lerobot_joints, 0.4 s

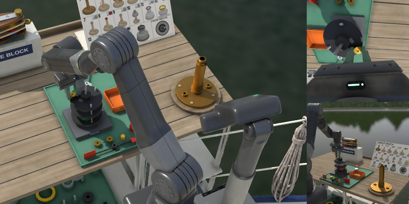R joints -21 45 78 0 58 -167, 595 133 165, 0 0 -100, -14 99 0, 23. Torso joints 522. Base. Camera -601 515 1580, 56 -34 -76, -46 -89 6
{"j1.pos": -20.8, "j2.pos": 44.6, "j3.pos": 77.6, "j4.pos": -0.2, "j5.pos": 57.6, "j6.pos": -167.1, "grip.pos": 21, "t1.pos": 521.9, "forward.pos": 0.0, "left.pos": 0.0, "turn_left.pos": 0.0}

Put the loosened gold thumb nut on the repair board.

{"j1.pos": -20.8, "j2.pos": 44.6, "j3.pos": 77.6, "j4.pos": -0.2, "j5.pos": 57.7, "j6.pos": -160.6, "grip.pos": 35, "t1.pos": 521.9, "forward.pos": 0.0, "left.pos": -0.1, "turn_left.pos": 0.0}
